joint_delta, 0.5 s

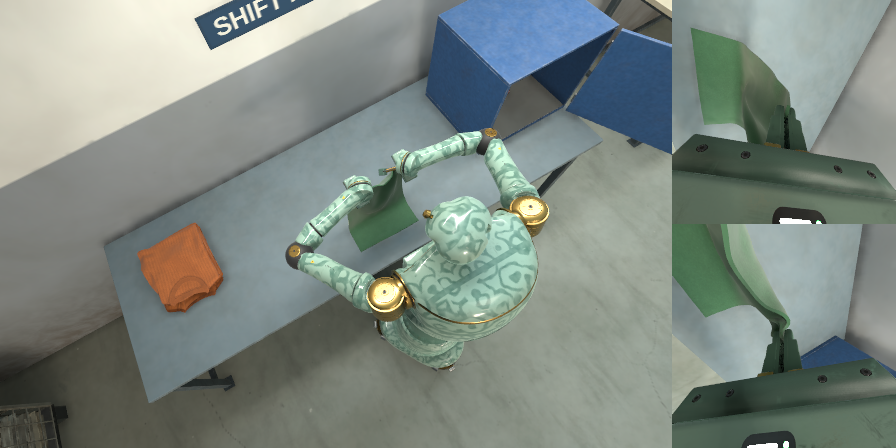R joints 83 24 -81 110 104 -134 -139, 479 -102 298, 43 -19 -88, 90 0 43, 3. L joints 81 35 -78 116 94 -110 23, 482 113 297, 43 -5 -90, 90 1 43, 3. Torso joints 419. Base. Camera -120 364 1547, 39 -10 -92, -48 -87 -11

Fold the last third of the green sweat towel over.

R382462545346244642291497 L408457510345322635347497 B500500500
